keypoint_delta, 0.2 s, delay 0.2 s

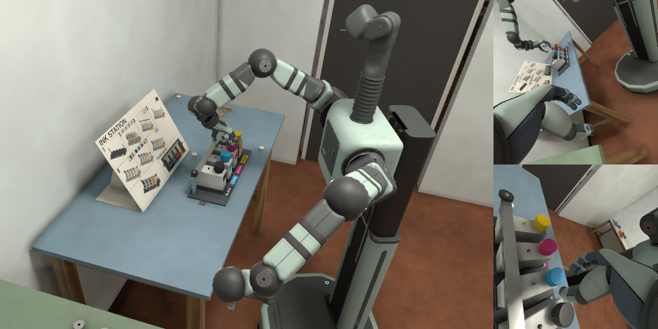R -30 868 1296, 0 100 0, 95 0 31, 35, tips 13 17 104, 20 64 105, 5 64 105, -8 34 55. L 19 853 616, 0 100 0, 8 0 -100, 39, tips 13 -14 105, 20 -65 105, 5 -65 105, -8 -34 56. Base. Camera 1864, 4 59 80, 100 -7 0

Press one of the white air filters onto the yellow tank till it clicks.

R515500602493499509506499492t500497500i500501500m500499500r500500500 L499500501501500504501500495t500500500i500500500m500500500r500500500 B500500500
